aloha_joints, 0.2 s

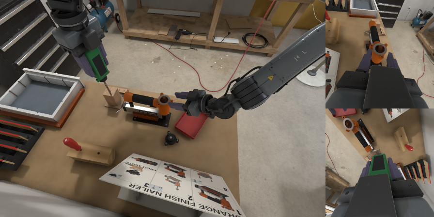R joints 119 28 -116 115 -69 18 104, 431 -127 1238, 0 0 -100, 94 -34 0, 46. L joints 69 50 -113 97 -23 38 32, 356 103 1028, -28 -83 -48, -95 31 2, 46. Torso joints 628. Base. Camera 717 141 1544, -51 -13 -85, -22 98 -2
[1.199, 0.868, -1.980, 1.688, -0.410, 0.659, 0.558, 0.49, 2.068, 0.497, -2.022, 2.004, -1.205, 0.313, 1.814, 0.49, 0.628, 0.000, 0.000, 0.000]

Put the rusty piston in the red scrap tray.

[1.127, 0.817, -1.959, 1.641, -0.353, 0.705, 0.542, 0.49, 2.070, 0.496, -2.021, 2.003, -1.206, 0.314, 1.814, 0.39, 0.628, 0.000, 0.000, 0.000]
